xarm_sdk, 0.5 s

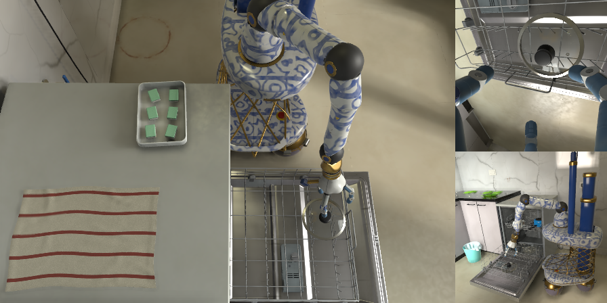R 524 256 448, 35 18 -92, -82 53 -21, 103, tips 0 -59 147, 52 30 147, -51 30 147. Camera 950 -110 1810, -41 0 -91, -1 100 0
arm.set_servo_cartesian([524.0, 255.8, 448.1, -167.4, 19.6, -118.8])
arm.set_gripper_position(615)
arm.move_thumb(0.0, -59.4, 146.9)
arm.move_index(51.8, 29.8, 147.1)
arm.move_middle(-51.3, 29.6, 146.9)

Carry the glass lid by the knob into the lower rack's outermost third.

finish()
